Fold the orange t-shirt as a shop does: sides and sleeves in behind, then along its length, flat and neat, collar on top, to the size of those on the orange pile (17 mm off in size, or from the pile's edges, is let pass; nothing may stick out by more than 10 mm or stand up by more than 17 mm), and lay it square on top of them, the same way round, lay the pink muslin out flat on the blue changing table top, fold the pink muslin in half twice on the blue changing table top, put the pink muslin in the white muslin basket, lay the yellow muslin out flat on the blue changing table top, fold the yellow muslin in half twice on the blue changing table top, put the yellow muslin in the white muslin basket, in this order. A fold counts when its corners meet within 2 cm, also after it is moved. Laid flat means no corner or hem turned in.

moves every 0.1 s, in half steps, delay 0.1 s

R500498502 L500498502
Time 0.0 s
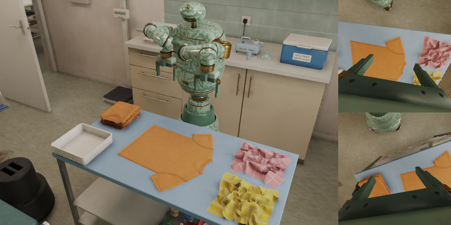C531 R491683652499600500582501442110e465630720 L544676587501600500582499442110e519643651

hold
B502502502
B504504503
R502500498 B507506505
L502502498 B509508506
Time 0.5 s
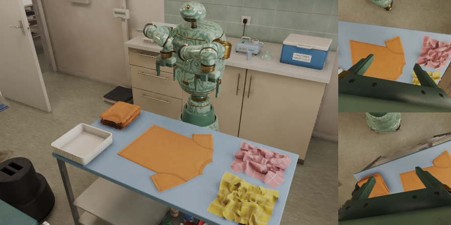C531 R492682650500600500582501443110e465630717 L545675586501600500582499443110e519643649

B511510508
B512512509
B514513511
B516515512
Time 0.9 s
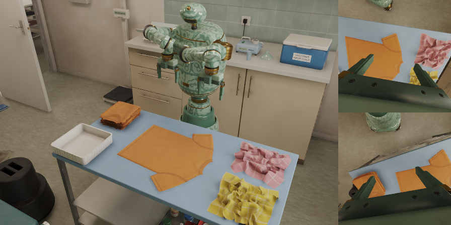C531 R494683643500600500583501445110e466630711 L549676579501600500583499445110e521643644

R500500500 B518516513
B519518514
B520519515
B521520516
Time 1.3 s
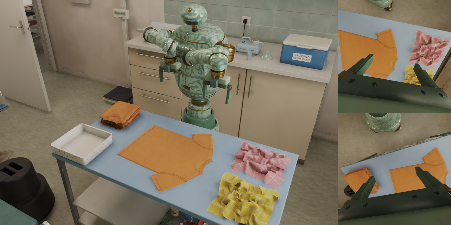C531 R498683630500600500585501448110e467630697 L556676569501600500586499448110e525643633

B522521517
B524522518
B524522518
B524523518
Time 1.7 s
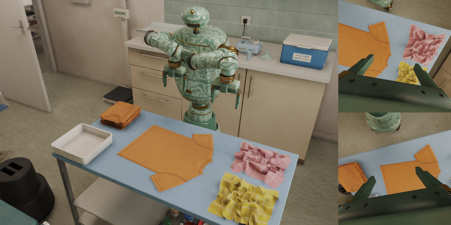C531 R504683614499600500588501452110e470630680 L565676556501600501588500453110e531643618

L500498502 B524523518
B524523518
B524523518
B524522518
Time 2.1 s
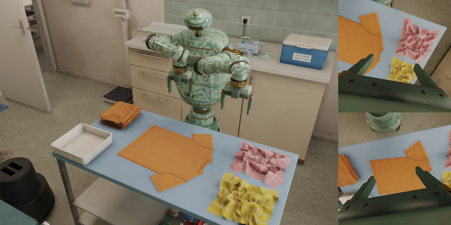C531 R511683598499600501590501457110e473630662 L575676543501600501591500457110e538643603

B524522518
B522521517
B521521516
B521520516
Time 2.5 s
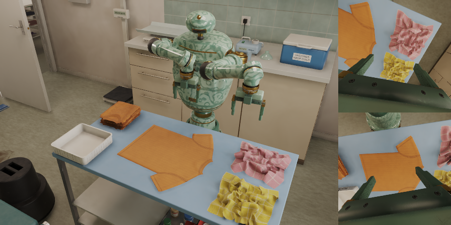C531 R519683582499600501592501462110e478630644 L585676531501600501593500462110e545643589

B520519515
B518517513
B517516512
B515514511
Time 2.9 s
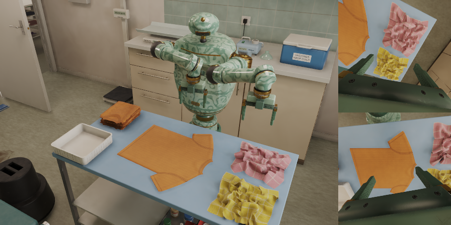C531 R527683569499600500594501466110e484630626 L596676520501600501594500467110e554643575

B513512510
B511510509
B510509507
B508507505
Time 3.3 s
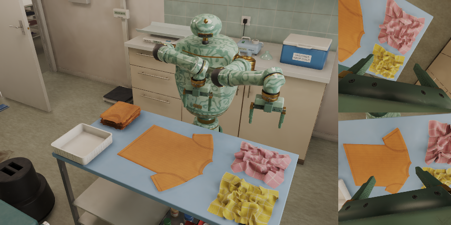C531 R531683562499600500595501469110e486630620 L601676515501600501595500469110e557643570

B505505504
B503503503
hold
hold
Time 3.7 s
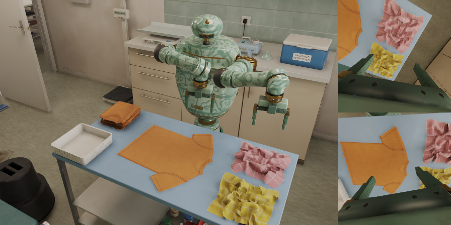C531 R533683559499600500595501470110e488630615 L603676513501600501595500470110e560643566

hold
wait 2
R500500502 L500500502
R500510500e500506498 L500510500e500518494
R500524500e498516496 L500526500e496538490
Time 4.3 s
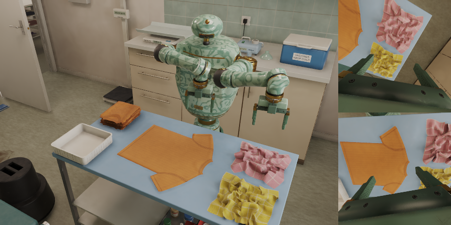C531 R533683559499600500595501470110e487630615 L603676513501600501595500470110e559643566

R498544496502500500500e494534490 L500540498e494552486
R494562492504500498500e490550484 L498550498502500500500e492562486
R494570490506500496500e490558482 L500552500e492560486
R496564492e490558482 L502548502e490554488
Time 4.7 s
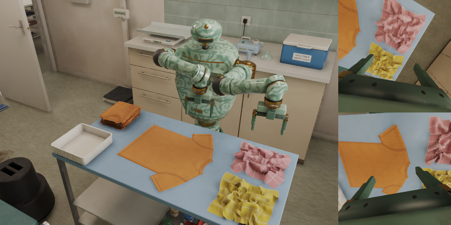C531 R532692558500600502595501470110e486637613 L603684513501600501595500470110e558654564

R496554492504500498500e492552484 L500538500e490544488
R496556492504500498500e490552482 L500538500e490544488
R496558492504500498500e490556482 L500540502e488546488
R496558492504500496500e488556482 L500540502e488546488
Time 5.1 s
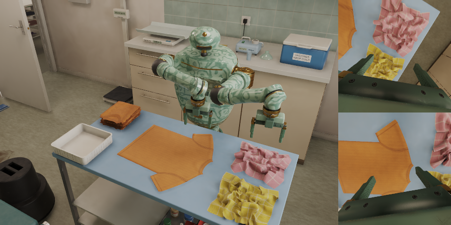C531 R531705556502600505595500469110e484649609 L603693513501600501595500470110e556665561

R494554492504500496500e490552482 L500536502e490542488
R494552494504500498500e492550484 L500532502e490538488
R496554494506500498500e492552482 L502534502e490540488
R496558492506500498500e492554482 L502536502e488542486
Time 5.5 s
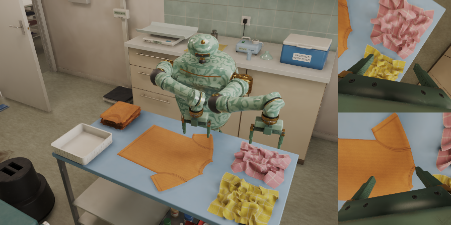C531 R530718554504600509595499469110e482661606 L603702513501600501595500470110e554674559

R496552492504500498500e488552482 L502532502e488538486
R498532496502500498500e490538486 L500516502498500500500e490524490
L502502504e496510496
L502496506
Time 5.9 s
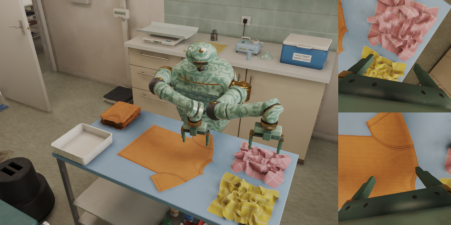C531 R529728552506599512595498469110e480671602 L603708513501600501595500470110e552681556

hold
hold
hold
R486498502500506500497
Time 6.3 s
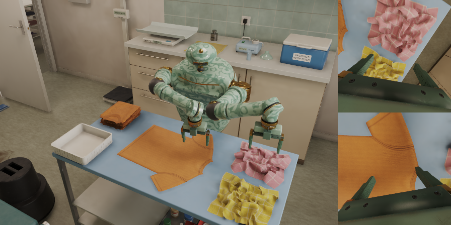C531 R530728552506599512595498469110e480671602 L603708513501600501595500470110e552682556

R470496502500512502493
R460496500498518502500
R458496500498520502496
R456494502498520502500
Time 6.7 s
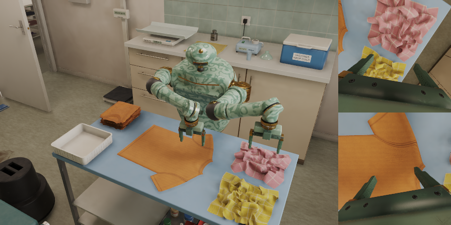C531 R523728552506599511592499460099e473670603 L603708513501600501595500470110e552682556

R452494502498522504495
R448494500498524504500
R444494500498526504494
R442494502498526504500
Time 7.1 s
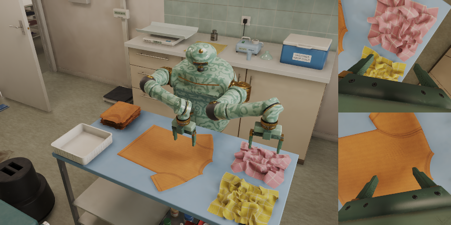C531 R514727552505599508585500447094e467669605 L603708513501600501595500470110e552682556

R440496502498528504494
R438496502498530502500
R436496500498530502494
R434496500498532504500
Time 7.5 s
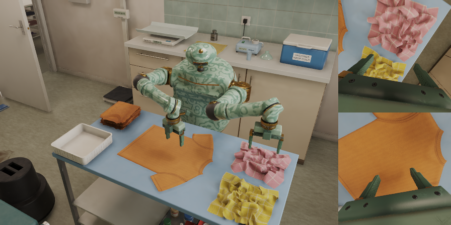C531 R501726552505600506572501431082e458668609 L603708513501600501595500470110e552682556

R436498502498532506493
R436498502498532504500
R434498502496534504493
R434498500496534504500
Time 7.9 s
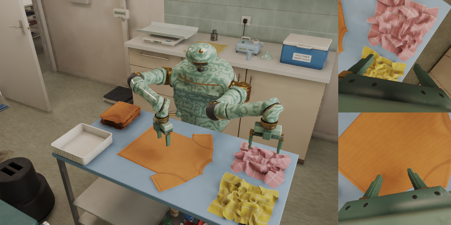C531 R487725552503600503554501416069e450668614 L603708513501600501595500470110e552682556

R436498502498534504495
R436500502498536504500
R438502502498536504496
R438504502500534502500
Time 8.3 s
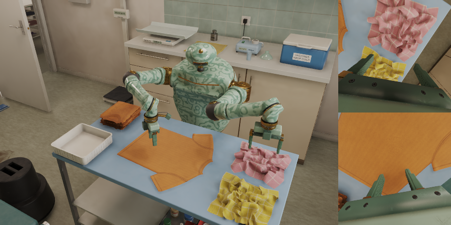C531 R474725552501600500531500405057e443668618 L603708513501600501595500470110e552682556

R440506502500534500496
R442508502500534500500
R442512502500534500495
R446514502500532500500
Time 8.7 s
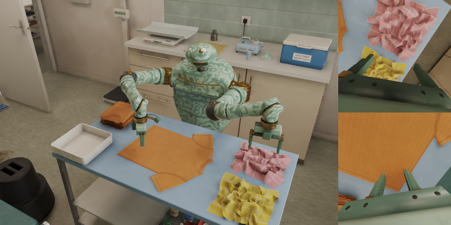C531 R460727552500600500505500400049e438669622 L603708513501600501595500470110e552682556

R450516502500532500497
R452518502500530500500
R454518502500528502496
R458518502500528502500
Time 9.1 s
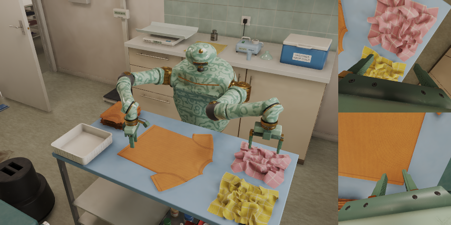C531 R449730552501600500482500402041e435672624 L603708513501600501595500470110e552682556

R460518502500526500500
R462518502500524500500
R464518502500524500495
R470516502500522500500
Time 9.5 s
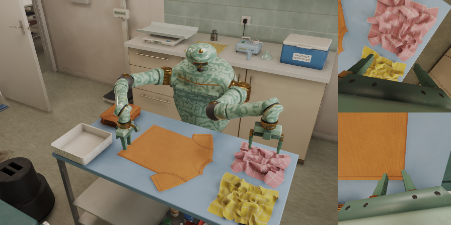C531 R439735553500600500461500408032e433676625 L603708513501600501595499470110e552682556

R474514502500520500500
R476514502500518500500
R478512502500514502500
R486506502500508502500
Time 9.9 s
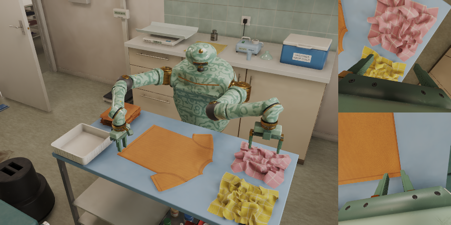C531 R434738553501600501449501414032e433678625 L603708513501600501595499470110e552682556

R496500502498504500497
R500498502498500500497
hold
hold
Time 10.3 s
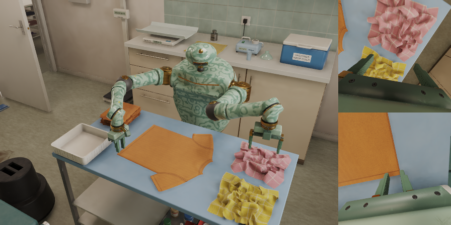C531 R433739553500600500446500416029e432679626 L603708513501600501595499470110e552682556

hold
hold
hold
R502496500
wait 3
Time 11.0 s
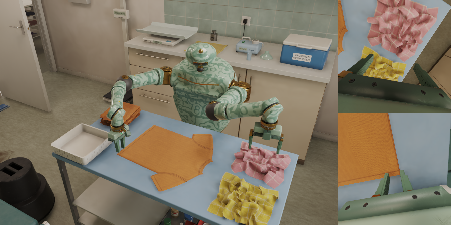C531 R433739553500600500446500416029e432678626 L603708513501600501595499470110e552682556

L502498502
L508496502500504496500
L520494502502508490500
L534492502506514484500
L550486504508520476500e518522486
